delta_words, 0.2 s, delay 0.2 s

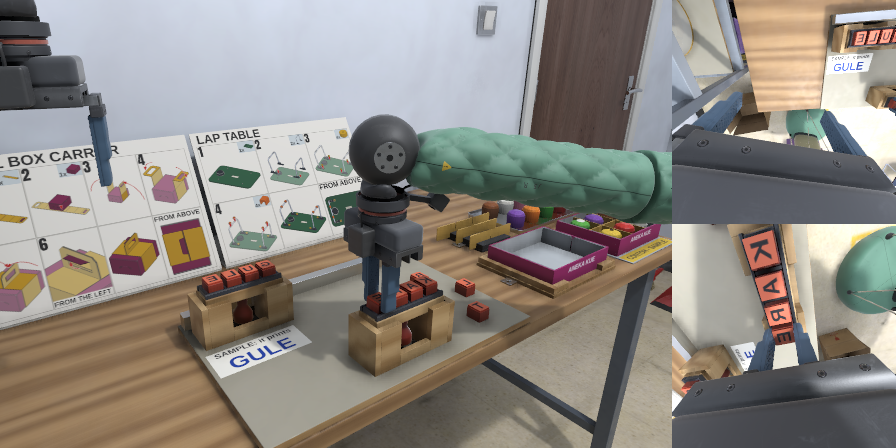R 59 334 596, 0 100 0, 57 0 -82, 27. L -309 130 488, 0 100 0, 95 0 30, 110. Camera 1227, 0 35 94, 100 1 0

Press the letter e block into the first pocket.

R down 15 near 1 tipaway 0 close 27 L away 1 tipaway 0
